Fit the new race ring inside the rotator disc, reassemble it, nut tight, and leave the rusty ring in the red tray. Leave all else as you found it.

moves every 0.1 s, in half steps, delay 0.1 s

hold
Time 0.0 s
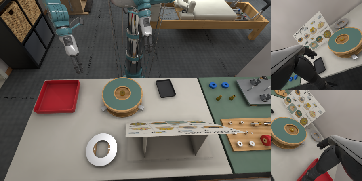C556 R435630377500600500534500406096t515488623i521606624m504606625e391554456 L518626410500600501466500594096t515512623i523394624m506394625e568582478

hold
Li501500500
Li502500500m501500500
Lm502500500
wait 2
Li501500500
hold
Li501502501
R511486494500496500500t500505501i500495501m500495500 L506488494500524500500t500495501i500509501m500506500
R528462483500488500500 L516468487500562500500t500489501i500514501m500512500
R548440472500482500500i500495501m500495500 L524454482500588500500t500488501i500512500m500512500e613470464
R561424465500476500500t500503501m500499500 L527450479500598500500t500487500i500510499m500512500e622452450
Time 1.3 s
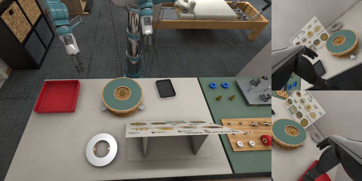C556 R436628376500600500536500407096t515490624i521603625m504604625e390553454 L518624409500600501477500597096t515509624i524401626m506397625e575580477

R567418462500474500500t500513502i500492501m500497500 L527448479500600500500t500488500i500511500m500512500e617436442
R565416461500474500500t500502500i500499500 L524448479500602500500t500488500i500512500m500512500
R565416461501474499500t500511501i500494501m500496500 L524448479501602501500t500487500i500513500m500512500
R567414462501474499500t500494499i500503499m500499500 L527448479501600501500t500489500i500506500m500512500
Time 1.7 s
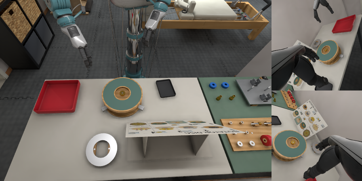C556 R450610368500600500554500416082t515500626i521595626m504600625e388548440 L524613405501600500553499585061t515492624i524418625m506415625e598568465

R567414462501474499500t500495499 L527448479501600501500t500491500i500505500m500505500
R567414462500472500500i500504499m500501500 L527448479501600501500t500498500i500503500m500505500e519420434
R565416461500472500500 L526446478501600501500t500497500e492440438
R567416462500474497500 L523446478501600501500t500495499i500503499m500505499
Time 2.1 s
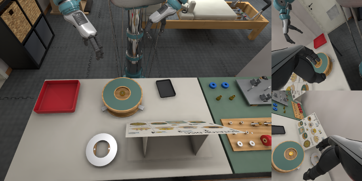C556 R464593360499600500569501427088t515496625i521598625m504598625e393545424 L530602401501600499596499529041t515481624i524426625m506424625e609550451

R560424467500478497500 L524448479503600500500t501478495i499511498m500512497
R548436472500480500500 L524448479503602500500t500495499i500503500m500503499
R531458481500486500500 L523448480501602499500t500505501i500497501m500497501
R514482492 L523448480501602499500
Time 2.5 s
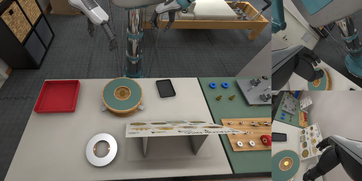C556 R477577353499600500580501440089t515495624i521599625m504599625e403546410 L535591397500600500591500459019t516468622i523434624m506434623e601540438

L523448480501600499500
L521450482501596499500i500499500e428428450
L516462487500570497500e451434464
L510480493500534497500e478460483
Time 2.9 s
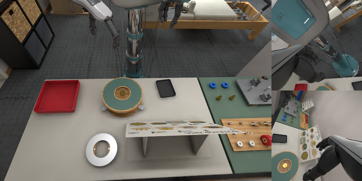C556 R478575352500600500582500442089t515495624i521599625m504599625e405546408 L539582393499600500550500413037t515479624i524427625m506427625e586529426

Le493490496
hold
hold
B500499500
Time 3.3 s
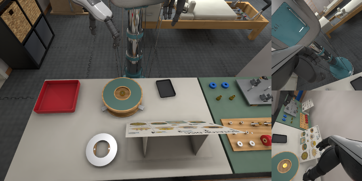C556 R478575352500600500582500442089t515495624i521599625m504599625e405546408 L541578392500600500529500404037t515479624i524427625m506427625e583524424

B502493501
B504482502
B507469504
B509458505
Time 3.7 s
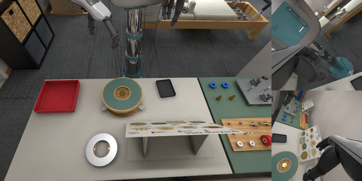C556 R477574351500600500582500442089t515495624i521599625m504599625e402546406 L540578391500600500529500404037t515479624i524427625m506427625e580524423

B512449506
B513443507
B514439508
B514438508
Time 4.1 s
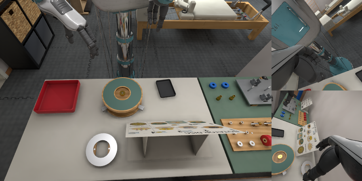C556 R460575338500600500583500444089t515495624i521599625m504599625e385546393 L522578379500600500531500405037t515479624i524427625m506427625e563524412

B514440507
B513444507
B511451506
B509459505
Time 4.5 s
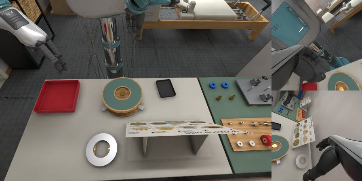C556 R440575322500600500584500446089t515495624i521599625m504599625e365546375 L501578364500600500533500406037t515479624i524427625m506427625e542524399

B507470504
B504482502
hold
hold
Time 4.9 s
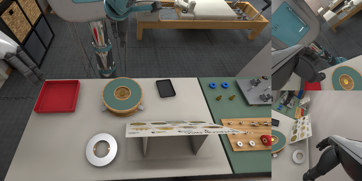C556 R430575313500600500585500447089t515495624i521599625m504599625e354546366 L490578356501600500534500406037t515479624i524427625m506427625e531524391

B500500500
R501502501 L501502501
R496510496e500506500 L496508496e499518501
R496518496e499514499 L496518496e497536503
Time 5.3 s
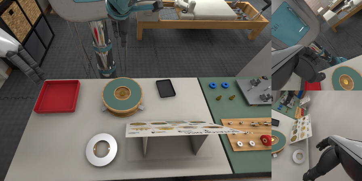C556 R431575314500600500585500447089t515495624i521599625m504599625e354546366 L491578357500600500534500406037t515479624i524427625m506427625e531524391

R501524501e499524499 L501526501e497546503
R503532503e499532499 L503532503e497552503
R501540501e499538499 L501538501e497556503
R499548499e497542500 L497548500e494560503
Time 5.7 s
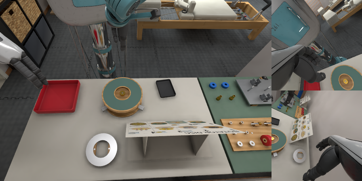C556 R430580314500600500585500447089t515495624i521599625m504599625e353551365 L491583356500600500534500406037t515479624i524427625m506427625e530533392

R499554499e499544501 L499554499e494562503
R500552500e499544501 L500552500e494560503
R500546500e497542500 L500546500e497554500
R500544500e499542499 L500544500e497552500
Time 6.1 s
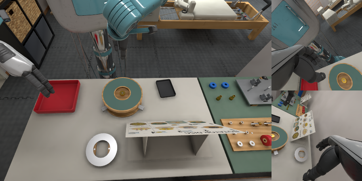C556 R430591313500600500585500447089t515495624i521599625m504599625e353560366 L491594356500600500534500406037t515479624i524427625m506427625e529546392

R500542500e499542499 L500542500e500550500
R500542500e499540499 L500542500e500548500
R500540500e499540499 L501540499e501546499
R500542500e499542499 L501544499e501548499
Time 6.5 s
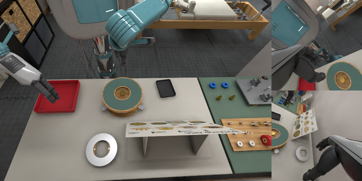C556 R430600313500600500585500447089t515495624i521599625m504599625e353569365 L491603356500600500534500406037t515479624i524427625m506427625e529556392

R500546500e499544499 L500546500e501548499
R500544500e499542499 L500544500e503546497
R500544500e499542499 L500544500e503546497
R500542500e500542497 L500544500e503546497
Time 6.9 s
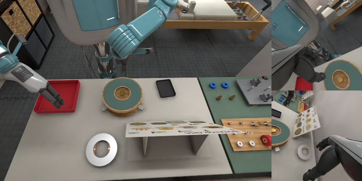C556 R430609313500600500585500447089t515495624i521599625m504599625e352578365 L491612356500600500534500406037t515479624i524427625m506427625e529566392

R500542500e500542497 L500542500e504546499
R500544500e499540499 L500542500e504546499
R500544500e497540497 L500542500e504544499
R500542500e499540496 L500542500e504544496
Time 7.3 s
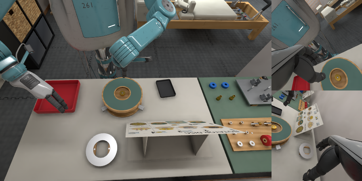C556 R430618313500600500585500447089t515495624i521599625m504599625e352586365 L491621356500600500534500406037t515479624i524427625m506427625e530575392

R500542500e499542496 L500542500e504546496
R500544500e499542496 L500544500e504548496
R500546500e497542497 L500544500e506548497
R500544500e497542497 L500544500e504548496
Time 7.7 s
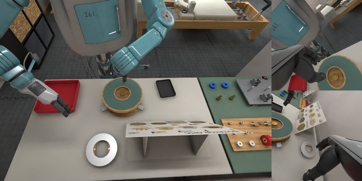C556 R430627313500600500585500447089t515495624i521599625m504599625e352595364 L491630356500600500534500406037t515479624i524427625m506427625e531585391

R500542500e499540496 L500542500e504546496
R500544500e497540497 L500544500e504546496
R500542500e499538496 L500540500e507546496
R500542500e497540494 L500542500e507548496
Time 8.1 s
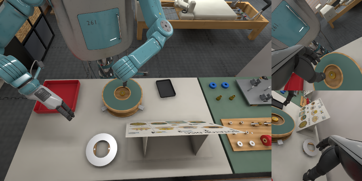C556 R430635313500600500585500447089t515495624i521599625m504599625e351603364 L491638356500600500534500406037t515479624i524427625m506427625e532595390

R500542500e497540494 L500544500e507550496
R500542500e496540496 L500544500e507550496
R500540500e496538496 L500540500e509548494
R500534500e496536493 L500534500e507546493
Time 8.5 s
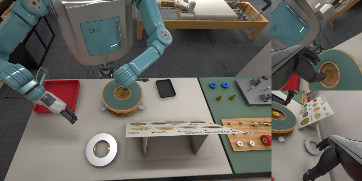C556 R430644313500600500585500447089t515495624i521599625m504599625e350612363 L491647356500600500534500406037t515479624i524427625m506427625e534605389

R500526500e496530493 L500528500e507540493
R500518500e497520494 L500518500e504526496
R500510500 L500510500
hold
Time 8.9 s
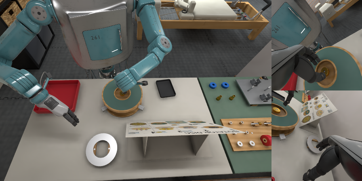C556 R430650313500600500585500447089t515495624i521599625m504599625e349618362 L491654356500600500534500406037t515479624i524427625m506427625e535613388

L499502501
hold
R500502500
hold
L500504500
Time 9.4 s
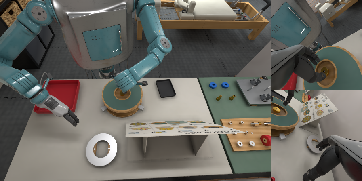C556 R430651313500600500585500447089t515495624i521599625m504599625e349618362 L491655356500600500534500406037t515479624i524427625m506427625e535613388

L496524499e501496499
L490546498e499492496
L493546499e500490494
L496536499500502500500e500492497
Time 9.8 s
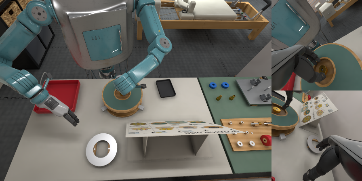C556 R430651313500600500585500447089t515495624i521599625m504599625e349618362 L489661356501600500534500406037t515479624i524427625m506427625e535613388

L500528500e500494497
L500522500e500496500
L500512500e501498501
hold
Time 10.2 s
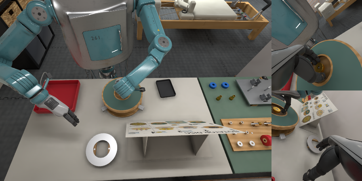C556 R430651313500600500585500447089t515495624i521599625m504599625e349618362 L489665356500600500533500406037t515479624i524427625m506427625e535611387

L500508500
hold
Lm501500500
hold
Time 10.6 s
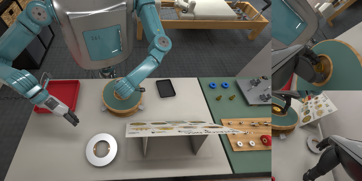C556 R430651313500600500585500447089t515495624i521599625m504599625e349618362 L489665356500600501533501406037t515479624i524427625m506427625e535611387

L500504500t500494500i500505500m500504500
L500502500t500495500e504494499
L500500500t500495500i500505500e504490499
Lt499500500i500505500m500504500
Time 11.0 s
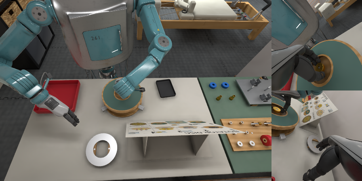C556 R430651313500600500585500447089t515495624i521599625m504599625e349618362 L489665356500600501533500406030t515476624i524431625m506430625e535611386

Lt500501500i500505500m500504500
L500500500500498500500i500500499m500504500
L500500500500496500500i500499500m500504500e506492500
L500500500500494500500t500499500i500502500m500499500
